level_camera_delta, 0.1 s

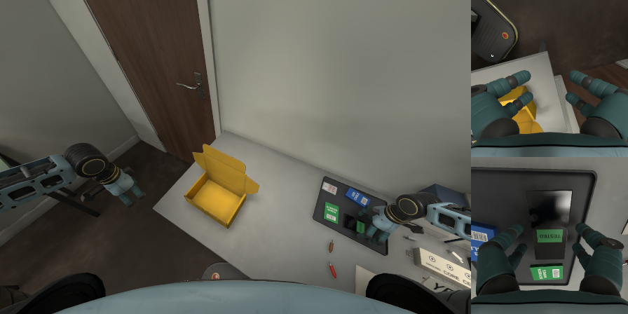R 507 647 162, -1 100 0, -48 -1 -88, 77, tips 18 -46 131, 19 47 131, -19 47 131, -19 -46 131. L -364 528 248, 0 100 8, -71 -5 70, 49, tips 19 33 116, 19 -32 116, -19 -33 116, -19 33 116. Base. Head 0 52. Camera 1453, 0 79 62, 100 0 0

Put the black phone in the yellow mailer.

R499518500500500500501t500500500i500500500m500500500r500500500 L500500499500500500499t500502500i500499500m500500500r500501500 B500500500 E500500
